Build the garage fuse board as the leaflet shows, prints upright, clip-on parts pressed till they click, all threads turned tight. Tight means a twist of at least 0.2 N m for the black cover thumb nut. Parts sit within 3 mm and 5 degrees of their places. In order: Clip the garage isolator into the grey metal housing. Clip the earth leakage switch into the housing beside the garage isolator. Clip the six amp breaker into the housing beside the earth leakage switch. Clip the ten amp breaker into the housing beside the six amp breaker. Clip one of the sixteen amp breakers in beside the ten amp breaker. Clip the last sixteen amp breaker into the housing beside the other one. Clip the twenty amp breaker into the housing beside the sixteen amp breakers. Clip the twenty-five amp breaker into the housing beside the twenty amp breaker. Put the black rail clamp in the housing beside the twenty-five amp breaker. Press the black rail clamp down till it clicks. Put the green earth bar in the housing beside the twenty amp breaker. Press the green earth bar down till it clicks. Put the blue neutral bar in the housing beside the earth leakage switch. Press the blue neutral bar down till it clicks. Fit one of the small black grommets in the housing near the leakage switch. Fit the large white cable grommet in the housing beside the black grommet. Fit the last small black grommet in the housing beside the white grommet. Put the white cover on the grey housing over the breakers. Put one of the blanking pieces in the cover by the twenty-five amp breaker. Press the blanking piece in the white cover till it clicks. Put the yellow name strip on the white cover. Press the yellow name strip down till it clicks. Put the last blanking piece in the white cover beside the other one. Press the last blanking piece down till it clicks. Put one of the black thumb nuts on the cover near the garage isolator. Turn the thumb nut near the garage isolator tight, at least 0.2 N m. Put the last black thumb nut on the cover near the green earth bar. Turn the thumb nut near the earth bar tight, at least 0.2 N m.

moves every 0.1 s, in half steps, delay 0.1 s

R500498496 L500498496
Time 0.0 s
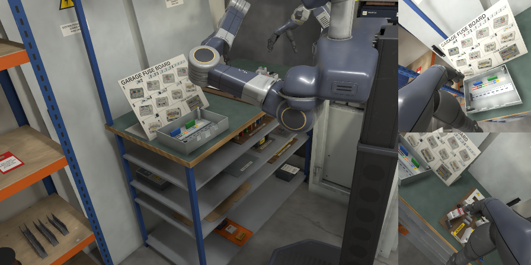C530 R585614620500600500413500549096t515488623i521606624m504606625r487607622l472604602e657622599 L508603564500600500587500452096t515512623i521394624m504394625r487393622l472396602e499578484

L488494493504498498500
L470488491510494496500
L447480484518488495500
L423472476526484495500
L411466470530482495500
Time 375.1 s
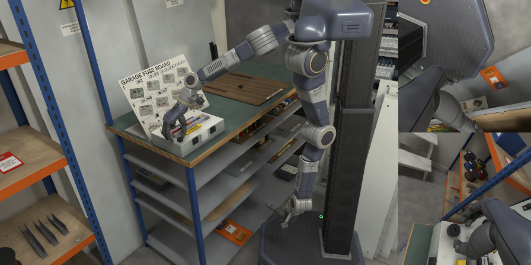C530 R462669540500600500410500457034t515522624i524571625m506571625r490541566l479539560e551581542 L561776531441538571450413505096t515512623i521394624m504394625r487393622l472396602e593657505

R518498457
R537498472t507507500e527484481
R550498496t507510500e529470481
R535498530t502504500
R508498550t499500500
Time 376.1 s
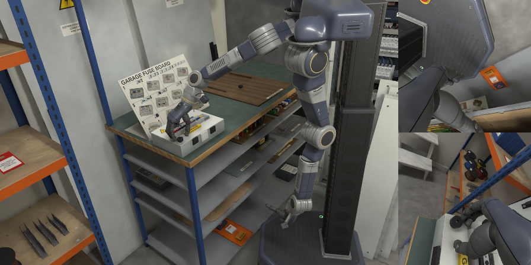C530 R465669544500600500410500457035t515522624i524573625m506571625r490541566l479539560e552579541 L561776530441538571450413505096t515512623i521394624m504394625r487393622l472396602e593657505

R492498460
R506498458
R518498457t504503500
R539498472t508507500
R552498496t508510499e531474479
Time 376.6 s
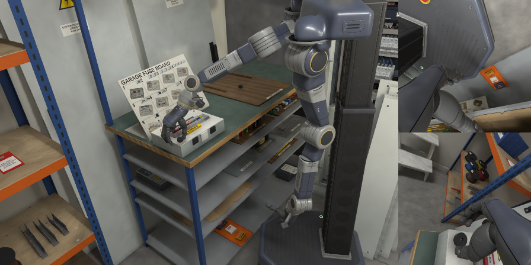C530 R463669535500600500410501457042t509514625i524571625m506572625r490541566l479539560e553582540 L561775531441538571451413505096t515512623i521394624m504394625r487393622l472396602e593656505

R535500530t502504500
R508498550t499500500
R489498560
R483502555
R485502515m500494498
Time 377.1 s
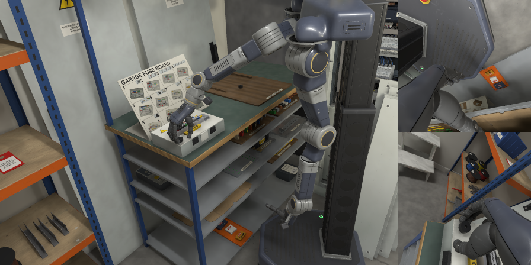C530 R469668540500600499410500456038t515522624i525575626m507576627r490541566l479539560e555578539 L561776530441537571450413505096t515512623i521394624m504394625r487393622l472396602e593657505

R491500470i498493499m500499499e496506502
R498498466i499495499
Ri500498500
Ri500501500
hold
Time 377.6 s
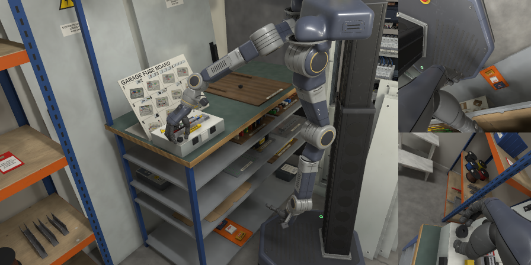C530 R466669538500600500410500457034t515522624i524570625m506572625r490541566l479539560e554579540 L561775530441537572451413505096t515512623i521394624m504394625r487393622l472396602e593657505

hold
hold
hold
R504498502
hold
hold
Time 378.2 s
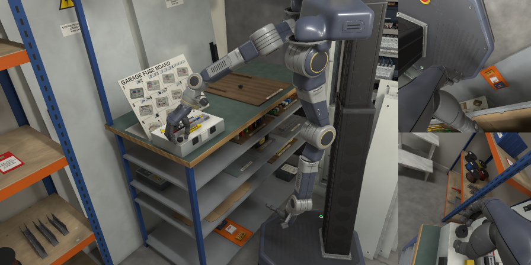C530 R466669538500600500410500457035t515522624i524572625m506572625r490541566l479539560e554579540 L561776530441538571450413505096t515512623i521394624m504394625r487393622l472396602e593657505

R487500515
R475498523
R482498501
R495500472
R508498458
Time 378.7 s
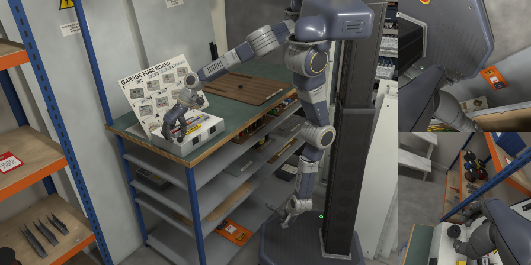C530 R462669540500600500410500457035t515522624i524572625m506572625r490541566l479539560e551581542 L561776530441538571450413505096t515512623i521394624m504394625r487393622l472396602e593657505

R518496457
R539498472t507507500e527484481
R550498498t506509499
R535500530t502503499
R508500550t499500500
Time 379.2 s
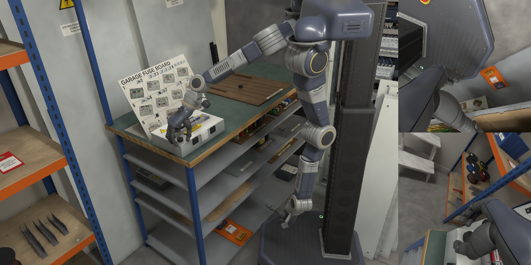C530 R470669534500600500410500457034t516523624i524572625m506572625r490541566l479539560e558578537 L561776530441537571450413505096t515512623i521394624m504394625r487393622l472396602e593657505

R491500560m500499500
R481502559m499494499e467502522
R471502529t500499500i499495500m499492499
R466500490i498492499m500498500
R476498465
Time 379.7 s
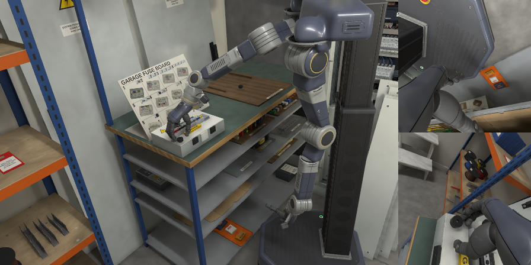C530 R466669544500600500410500457035t515522624i524574626m506572625r490541566l479539560e552579541 L561776530441538571450413505096t515512623i521394624m504394625r487393622l472396602e593657505

R492498460i500499500m500501500
R506498458i501501500
R516498457t503503500e515498489
R537498472t506507500i500501500
R550498498t505509500
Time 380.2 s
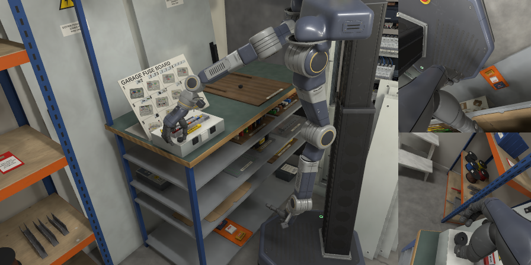C530 R464669534500600500410501457041t512515624i524571625m506571625r490541566l479539560e554582540 L561775531441538572451413505096t515512623i521394624m504394625r487393622l472396602e593657505

R537500530t501503500
R510498551t499500500
R489500560e473496519
R479502561t499499500
R473502529m499493499
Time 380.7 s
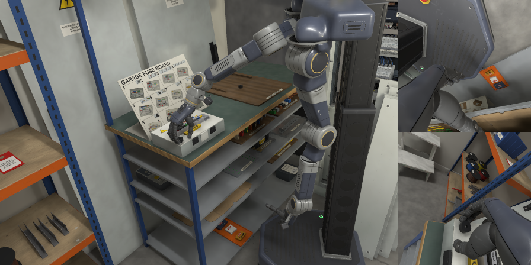C530 R468669541500600499410500456039t515523624i525578626m506575626r490541566l479539560e554578540 L561776530441537571450413505096t515512623i521394624m504394625r487393622l472396602e593657505

R466502492i498492500m500498500
R476498465i500497500
R492498458m500501500
R504498456i500501500
R516498459t503502500i500501500e515498489
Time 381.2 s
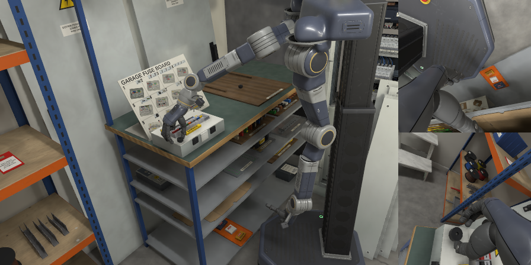C530 R462669538500600501410501457038t510518624i524571625m506571625r490541566l479539560e553583540 L561775530441538572450413505096t515512623i521394624m504394625r487393622l472396602e593657505

R537498474t507507500e527484481
R550498498t506509500e531476479
R535498530t502503500
R510498551t499500500
R491500560
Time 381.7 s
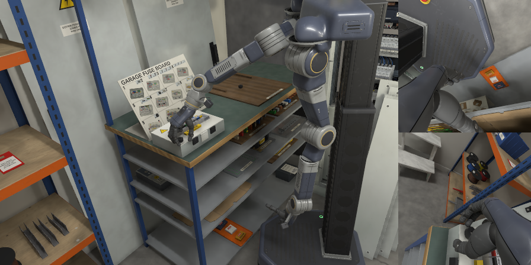C530 R470669536500600500410500457035t516523625i524572625m507575626r490541566l479539560e557578537 L561776530441537571451413505096t515512623i521394624m504394625r487393622l472396602e593657505

R481502559m499493499
R471502529m500492498
R464502492i498492499m500498499e475514519
R476498467
R492498460i500499500m500501501
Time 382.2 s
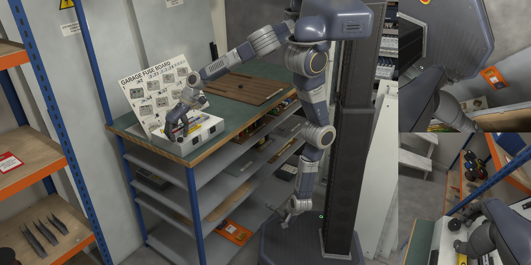C530 R463669541500600500410500457034t515522625i524572625m506571625r490541566l479539560e551581542 L561776531441538571450413505096t515512623i521394624m504394625r487393622l472396602e593657505

R506498456
R518498457i500501500m500501500
R537498472t507506500
R550498500t506508499e529472481
R535498530t502503499
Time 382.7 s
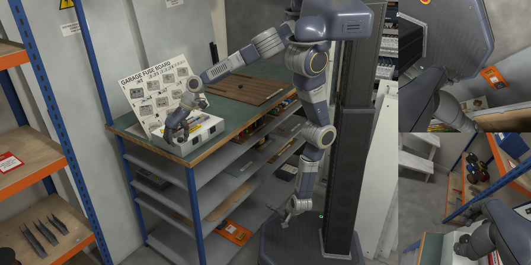C530 R466669533500600500410500457037t514520625i524572625m506572625r490541566l479539560e556582538 L561776530441538571450413505096t515512623i521394624m504394625r487393622l472396602e594657505

R508500550t499500500
R489500560
R481502561m499494499
R473502529m499493499
R466502490i499492499m500498500
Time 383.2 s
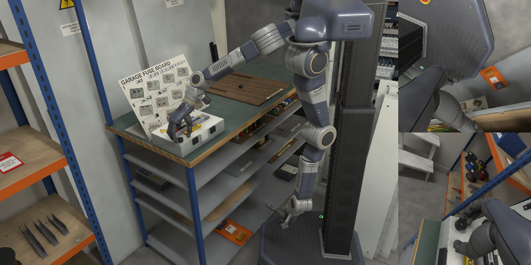C530 R467669544500600500410500457038t515522624i524576626m506572625r490541566l479539560e553580540 L561776530441538571450413505096t515512623i521394624m504394625r487393622l472396602e593657505

R476498465e490512508
R492498460i500499500m500501500
R504498458i500501500
R516498459
R537498472t507507500
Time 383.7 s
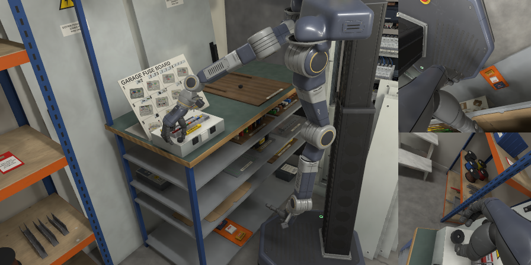C530 R463669537500600501410501457040t509516625i524571625m506572625r490541566l479539560e553582541 L561775530441538572450413505096t515512623i521394624m504394625r487393622l472396602e593657505

R552498496t508509499e531474479
R535498528t502503499
R508498550
R491500560t499499500m500499500
R479502563
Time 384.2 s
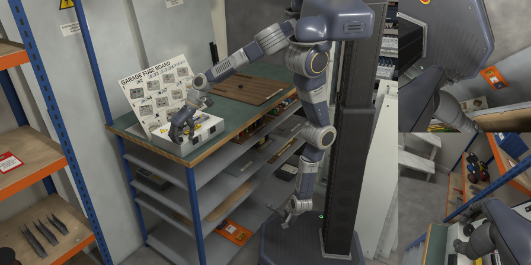C530 R470669536500600499410500456036t516523624i524572625m507577626r490541566l479539560e557579537 L561776530441537571451413504096t515512623i521394624m504394625r487393622l472396602e593657505

R468502533m499492498
R464502496i497492500m500496499
R476498467i499497500m500499500e490512508
R492498460m500501500e500506500
R506498456
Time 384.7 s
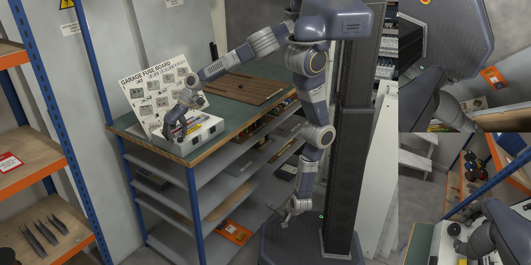C530 R462670540500600500410500457034t515522624i523571625m506571625r490541566l479539560e551582541 L561776531441538571450413505096t515512623i521394624m504394625r487393622l472396602e593657505

R518498457m500501500
R539498470t508505501
R552498492t510508500
R535498528t503503500e512480493
R508498550t500501500e486490509
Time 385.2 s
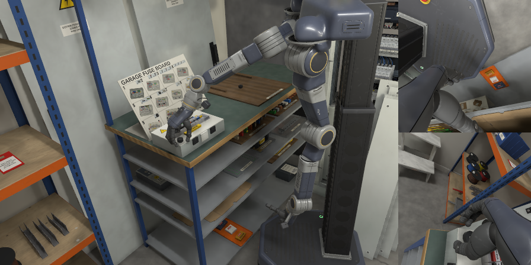C530 R469669533500600500410500457035t516522624i523571625m506572625r490541566l479539560e558581537 L561776530441538571450413505096t515512623i521394624m504394625r487393622l472396602e593657505

R489500560t499499500m500499500e475498517
R483502561t499499500m499494499e473502519
R485502519m499492499
R489500479502498500500
R497498468500472500500i499493499m500499500
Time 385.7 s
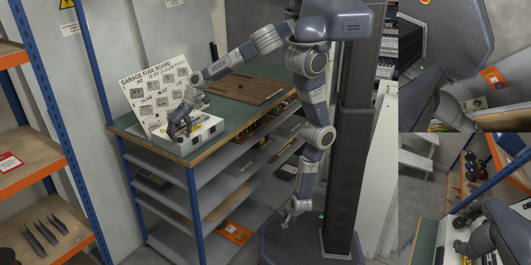C530 R467669542500600500410500457037t516522624i524576626m506572625r490541566l479539560e554580540 L561776530441538571450413505096t515512623i521394624m504394625r487393622l472396602e593657505

R501498484500446500500i500497500m500501500e465504528
R500500500500436500500i501500500e452506540
R500498504498440500500i500502500m500501500
R502498504498462500500
hold
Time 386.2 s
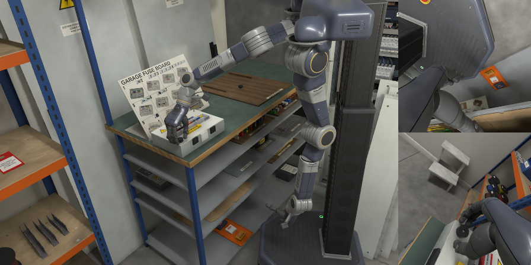C530 R466670538500600500437500422034t516522624i524571625m506571625r490541566l479539560e546582547 L561776530441538572450413505096t515512623i521394624m504394625r487393622l472396602e593657505

hold
hold
hold
hold
R500500502
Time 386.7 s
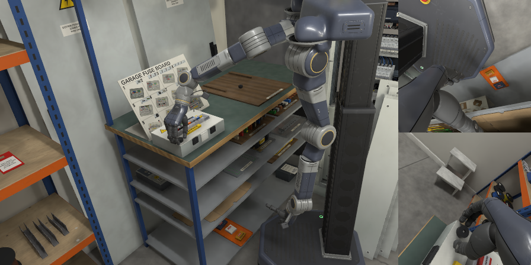C530 R466669538500600500442500418035t515522624i523572625m506572625r490541566l479539560e545583548 L561776530441538571450413505096t515512623i521394624m504394625r487393622l472396602e593657505

R500500502
hold
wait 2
Rt500505500i500496500m500495500
hold
Ri500496500m500495500
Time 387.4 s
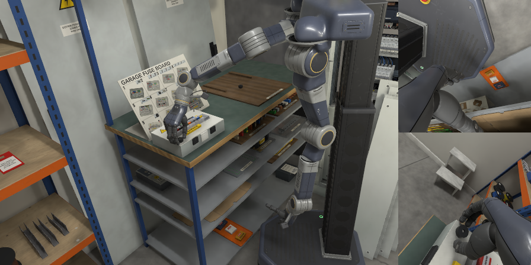C530 R466670538500600500442500419033t516523624i523571625m506570625r490541566l479539560e545583548 L561776530441538571450413505096t515512623i521394624m504394625r487393622l472396602e593657505

Rt499504500i500496500m500495500
Rt499504500i500496500m500495500
Rt500504500i500496500m500495500
Rt500499500i500496500m500500499
Ri500498500
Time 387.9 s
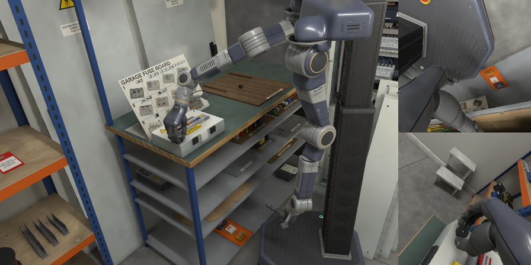C530 R466669538500600500442500419021t515528625i524564625m506564626r490541566l479539560e545583548 L561776530441538571450413505096t515512623i521394624m504394625r487393622l472396602e593657505

Rt501512497i499496499m500493498r500500499l500500499
Rt502521494i499492497m500489496r500500497l500500497
R504498502500512500500t502519494l501500497
R504498502500534500500t502520493i499491497m499489495r500500497
R502498500500548502500t503523492i498490496m499487494r500500497l501501498e531488471
R502498500502552502500t505525491i498489496m499485494l500500498
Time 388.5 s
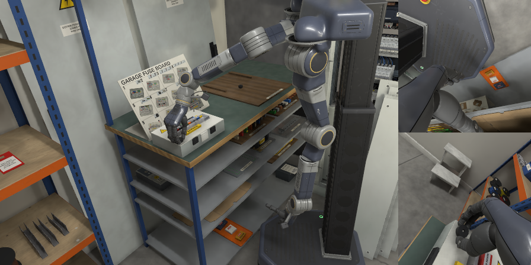C530 R466670538501600499433500426018t514530624i524563625m507564625r490540563l479539557e547582545 L561776530441538571450413505096t515512623i521394624m504394625r487393622l472396602e593657505

R502498502500552500500t506528489i498488496m499484493r500500497l500500498
R502498504500552500500t507528489l500500498e531498475
R502498504502552500500t509528489r500501497l500501498
R502498504500552500500i497489496m499483492l500501498
R502498504500542500500
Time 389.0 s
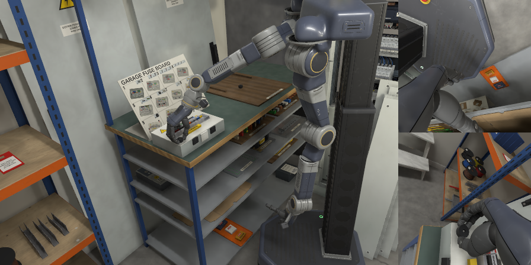C530 R466670538500600500406500467016t510531623i525561624m506563625r490541559l479540553e556581538 L561775530441538572450413505096t515512623i521394624m504394625r487393622l472396602e593656505

Rt511527489r500501498l500501499
R500498504500506500500
Rt513527489r499501499l500501499
hold
R502498504t507514496i498494498m501492497r500501500
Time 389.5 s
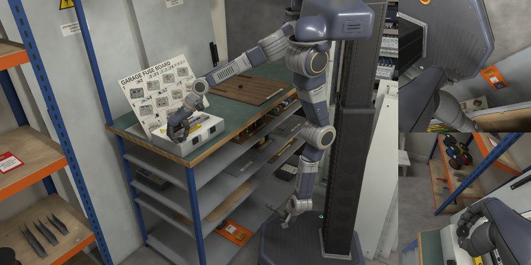C530 R466670538500600500401500485016t510531623i524561624m505563625r490542556l478542551e560584535 L561776530441538571450413505096t515512623i521394624m504394625r487393622l472396602e593656505

Rt499500500i500499500m500500501r501500500l500500501
Rt499499500i500501500m500502500
Rt500498500i500503500m499503500
Rt500497500i500504500m499504500
Rt502493500i500508500m500507500r500499502l501499502
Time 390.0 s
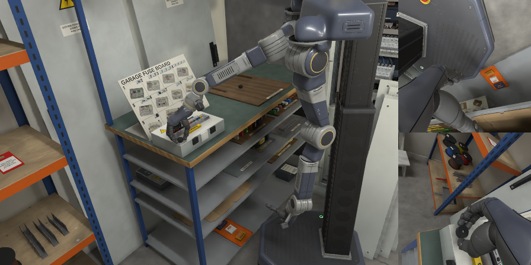C530 R466670538500600500401500485021t509528624i525563625m505565625r491542556l478542552e560584535 L561776530441538571450413505096t515512623i521394624m504394625r487393622l472396602e593656505

Rt503494500i499509500r499499504l501498503
Rt504496500i499505500m502503499l501498505
Ri499501501m501501500r500499506
Rt502500501r500499505l500499504
R502498500500486500500r500500504l500500502
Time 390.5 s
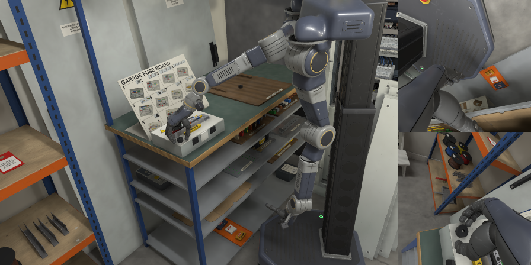C530 R466670538500600500401500485035t513522624i524572625m506572625r490541561l479539557e560584535 L561776530441538572450413505096t515512623i521394624m504394625r487393622l472396602e593657505

R502498502500462500500m501500500r500500502l500500502e479498513
R502498504500444500500t501500500
R502500502498438500500r500500501
R502498500498448502500
R504498500500474502500
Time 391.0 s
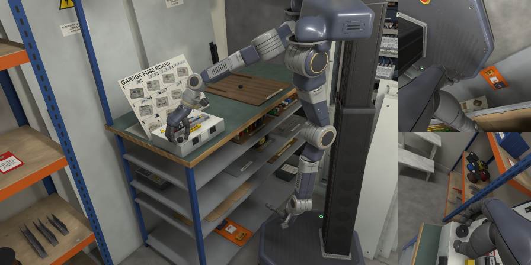C530 R466670538501600500413500450035t515522625i524572626m507572625r490540566l478539560e554583539 L561776530441538571450413505096t515512623i521394624m504394625r487393622l472396602e593657505

hold
R504496500
R504496500500500500500
R502498502
hold
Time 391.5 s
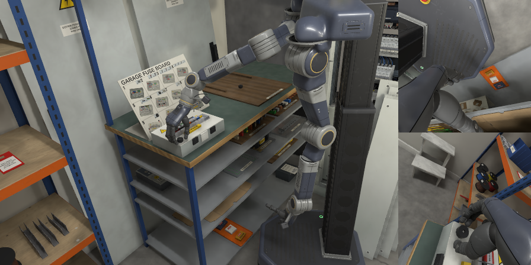C530 R466669538500600500420500440035t515522625i524572626m507572625r490540566l478539560e552584541 L561776530441537571451413505096t515512623i521394624m504394625r487393622l472396602e593657505

Rt500506500i500494500m500495500
hold
Rt500505500i500494500m500495500
Rt500505500i500494500m500495500
Rt500505500i500494500m500495500
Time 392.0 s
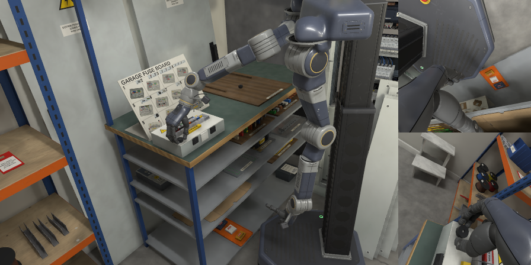C530 R466669538500600500420500441024t515527625i524566626m507567625r490540566l478539560e552584541 L561776530441538571450413505096t515512623i521394624m504394625r487393622l472396602e593657505

Rt500501500i500498500m500499500
Rt501510497i499494498m499495498r500500499l500500499
Rt502522492i498489495m499490495r500500497l501500497
Rt503530488i498485494m499486493
Rr500500497l501501497
R502498502500508500500i497485495m500486494r500500497
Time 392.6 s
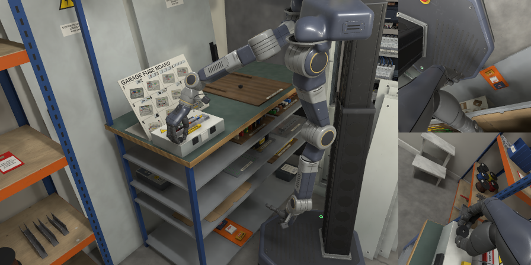C530 R466669538500600500420500440017t516531624i524562625m506564625r490540563l479539557e552584541 L561776530441538571450413505096t515512623i521394624m504394625r487393622l472396602e593657505

R502498502500524500500r500500497l500500498e512494491
R502498502500538500500t501525490i497487496m499487495r500500497l500500498
R502498504500542500500t502521493i498489497m499489496r500500497l500500498
R502498504500544500500t504524491i498489496m499487495l500501498
R500498506500544500500t507527489i498488495m499485493r500501498l500501498
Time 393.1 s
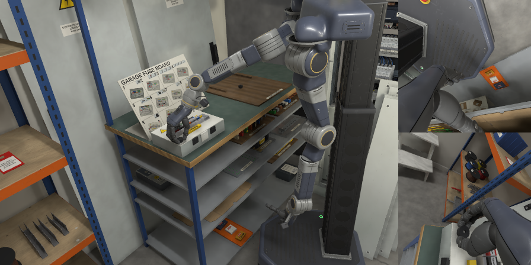C530 R467669537500600500406500465017t511531624i524560625m507565626r490540559l479540553e558584536 L561776530441537571450413505096t515512623i521394624m504394625r487393622l472396602e593657505

R500498506500534502500t509528489i498487495m499483493l500501498e523510487
R502498508502518502500t511528489
Rr499501499l500501499
Rt512528489
R502498506
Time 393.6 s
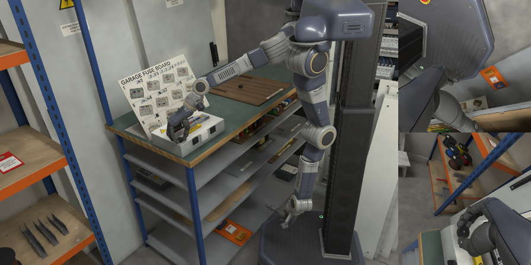C530 R466669537500600500401499485016t510531624i525560625m507565625r490541557l478541551e561585535 L561776530441538571450413505096t515512623i521394624m504394625r487393622l472396602e593657505

Rt513528488r500502499
Re508532496
Re522556493
R502498506e520562497
Rt513528489e516562503
Re516562507
